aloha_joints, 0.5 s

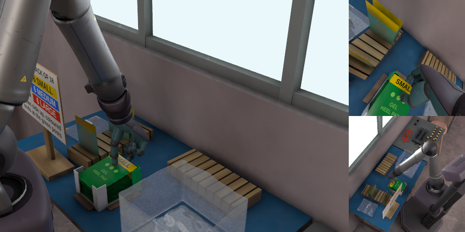R joints -6 26 21 126 -43 18 50, 380 156 77, -35 -8 -93, 91 22 -36, 15, tips 15 26 124, 15 68 126, 6 43 74, -10 41 65, -21 39 59. Torso joints 683. Base. Camera 51 -711 707, 43 77 -48, 87 -49 1
[-0.108, 0.457, 0.362, 2.194, -0.743, 0.311, 0.869, 0.15, 0.015, 0.026, 0.124, 0.015, 0.068, 0.126, 0.006, 0.043, 0.074, -0.010, 0.041, 0.065, -0.021, 0.039, 0.059, 0.683, 0.000, 0.000, 0.000]

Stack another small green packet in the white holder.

[-0.117, 0.463, 0.345, 2.177, -0.766, 0.287, 0.875, 0.15, 0.015, 0.026, 0.124, 0.015, 0.068, 0.126, 0.006, 0.043, 0.074, -0.010, 0.040, 0.066, -0.021, 0.039, 0.059, 0.683, 0.000, 0.000, 0.000]
